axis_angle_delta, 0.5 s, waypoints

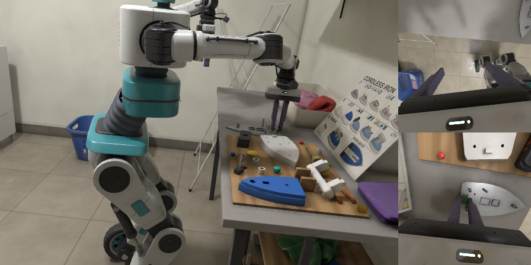R 549 -1 25, 0 0 -100, -97 23 0, 19. L 300 356 211, 0 0 -100, 0 -100 0, 128. Base. Camera -32 -1151 451, 21 91 -36, 98 -19 10

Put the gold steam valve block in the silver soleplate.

right position: 0.0 -1.4 5.9; rotation: 0.02 -0.01 -1.00 2.2; gripper: 1.9
base: 0.0 0.0 0.0
